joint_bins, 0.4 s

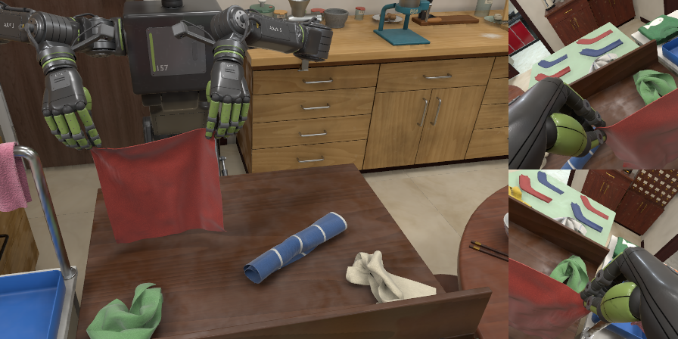R joints 119 44 -106 87 87 -55 51, 619 -192 1068, 13 23 -96, 99 0 14, 0, tips 14 44 124, 22 50 125, 4 50 125, -13 47 122, -27 49 110. L joints 99 23 -76 82 63 -74 63, 622 35 1066, 13 -23 -96, -99 1 -14, 0, tips 16 -37 125, 22 -51 126, 3 -46 125, -13 -47 121, -28 -49 109. Torso joints 334. Base. Camera 1421 -54 1496, -82 18 -54, 20 98 1

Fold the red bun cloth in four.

130 133 120 143 125 127 137 0 128 128 128 128 128 128 128 128 128 128 128 128 128 128 128 127 133 120 143 130 125 139 1 128 128 128 128 128 128 128 128 128 128 128 128 128 128 128 128 128 128 128
